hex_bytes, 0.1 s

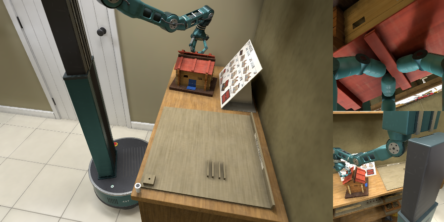R 183 511 1224, -16 86 -48, 23 -44 -87, 14, tips 0 -13 133, 18 10 137, -11 6 134. Base. Camera 704, 0 62 78, 100 0 0

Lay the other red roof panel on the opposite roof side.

81181480980880F805FF880080080080080080080F7F27FA800800800
